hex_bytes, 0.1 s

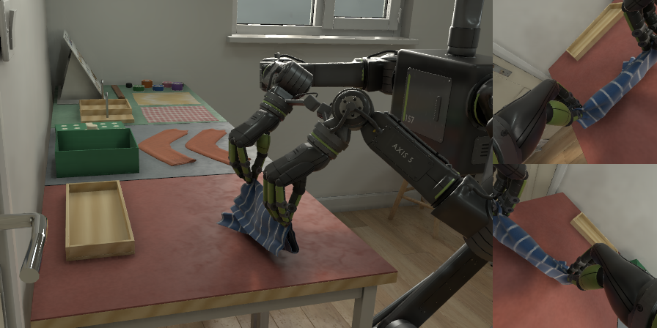R 22 377 1072, 1 100 1, -89 1 -46, 0, tips 16 38 125, 23 50 126, 4 48 126, -13 47 122, -27 49 109. L 80 381 882, 0 100 0, 99 0 13, 0, tips 16 -38 125, 22 -51 126, 4 -48 126, -12 -47 122, -28 -49 109. Base. Camera 476, 1 31 95, 100 -4 0

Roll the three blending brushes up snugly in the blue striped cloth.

81E7908187D87F8801FFF8008008008008008008008008008008008008008008007FB81A83F8287FA800FFF800800800800800800800800800800800800800800800800800800
